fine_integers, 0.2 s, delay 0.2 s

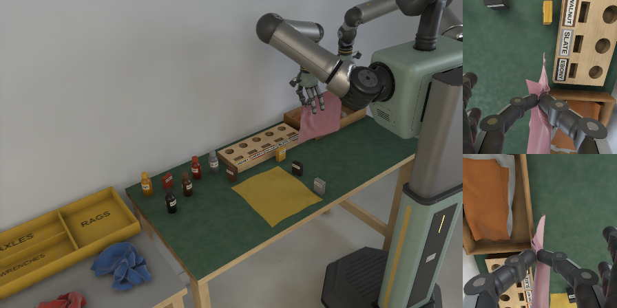R 488 -54 267, 0 1 -100, -99 -14 0, 0, tips 0 -14 144, 23 78 145, 0 3 145, -23 78 145. L 461 159 249, 0 1 -100, 99 14 0, 0, tips 0 9 146, 23 -77 145, 0 -8 148, -23 -78 145. Base. Camera -824 1104 1083, 75 -34 -57, -45 -89 -6
48819,-5425,26743,-23721,20536,103,0,0,-1391,14416,2303,7796,14513,0,313,14546,-2303,7761,14536,46095,15904,24937,-20554,-23729,-95,0,0,901,14580,2303,-7747,14509,0,-789,14824,-2303,-7803,14482,0,0,0

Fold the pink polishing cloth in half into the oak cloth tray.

48585,-5267,26113,-23714,20520,101,0,0,-852,14199,2303,7806,14492,0,-734,14079,-2303,7755,14541,45833,16006,24303,-20564,-23735,-119,0,0,-238,14096,2303,-7815,14503,0,970,13964,-2303,-7863,14455,1,4,-1
